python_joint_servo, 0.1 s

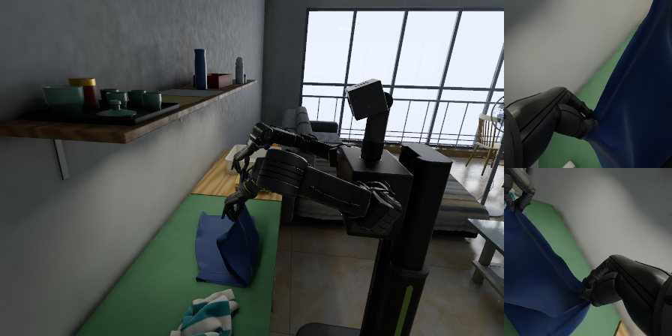R joints 80 63 -63 113 80 -73 21, 519 -223 1049, 1 2 -100, 88 47 1, 0, tips 14 34 104, 19 44 106, 3 39 106, -11 38 102, -23 73 92. L joints 120 28 -120 120 66 -60 92, 490 44 985, 0 0 -100, -99 15 0, 0, tips 16 -34 104, 20 -45 106, 4 -33 103, -11 -38 102, -24 -73 92. Torso joints 686. Base. Camera 306 910 1500, 14 -93 -35, -99 -15 2
right.servo_j([1.393, 1.095, -1.092, 1.967, 1.389, -1.277, 0.374])
right.gripper.move(0.000)
right.move_thumb(0.014, 0.034, 0.104)
right.move_index(0.019, 0.044, 0.106)
right.move_middle(0.003, 0.039, 0.106)
right.move_ring(-0.011, 0.038, 0.102)
right.move_little(-0.023, 0.073, 0.092)
left.servo_j([2.100, 0.488, -2.096, 2.087, 1.150, -1.045, 1.609])
left.gripper.move(0.000)
left.move_thumb(0.016, -0.034, 0.104)
left.move_index(0.020, -0.045, 0.106)
left.move_middle(0.004, -0.033, 0.103)
left.move_ring(-0.011, -0.038, 0.102)
left.move_little(-0.024, -0.073, 0.092)
torso.move(0.686)
base.move(0.000, 0.000, 0.000)

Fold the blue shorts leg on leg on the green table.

right.servo_j([1.401, 0.997, -1.167, 1.777, 1.397, -1.245, 0.231])
right.move_thumb(0.020, 0.075, 0.074)
right.move_index(0.014, 0.016, 0.090)
right.move_middle(0.005, 0.025, 0.097)
right.move_little(-0.022, 0.073, 0.092)
left.servo_j([2.035, 0.459, -2.113, 1.943, 1.198, -0.991, 1.503])
left.move_thumb(0.020, -0.075, 0.075)
left.move_index(0.013, -0.015, 0.088)
left.move_middle(0.005, -0.026, 0.098)
left.move_ring(-0.011, -0.039, 0.102)
left.move_little(-0.024, -0.073, 0.093)
torso.move(0.684)
